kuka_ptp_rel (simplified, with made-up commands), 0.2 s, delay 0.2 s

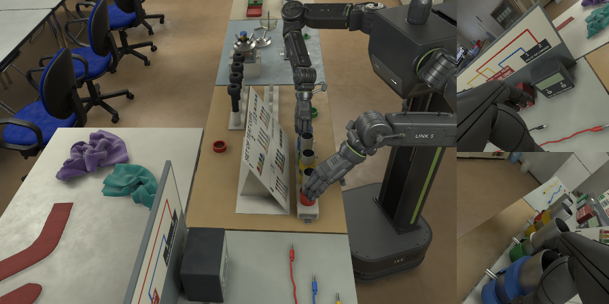R joints 88 42 -116 123 57 -33 24, 399 -40 134, 2 -1 -100, 34 94 0, 52, tips 13 8 105, 18 73 106, 4 73 106, -11 67 102, -23 69 92. L joints 122 73 -115 88 89 -60 16, 562 441 355, 0 0 -100, -100 0 0, 81, tips 13 10 103, 18 -89 104, 3 -90 105, -11 -90 102, -24 -88 86. Torso joints 766. Base. Camera 927 1072 1140, -14 -73 -67, -96 26 -8

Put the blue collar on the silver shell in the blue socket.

R: PTP_REL {A1 5.67, A2 4.65, A3 0.25, A4 4.13, A5 7.78, A6 -1.44, A7 -4.61}
R: GRIP(60.7)
R: SET_thumb({thumb_x 0.0, thumb_y -4.2, thumb_z 0.0})
R: SET_index({index_x 0.0, index_y 4.1, index_z 0.0})
R: SET_middle({middle_x 0.0, middle_y 3.4, middle_z 0.0})
R: SET_ring({ring_x 0.0, ring_y 3.7, ring_z 0.0})
R: SET_little({little_x -0.1, little_y 3.9, little_z -0.5})
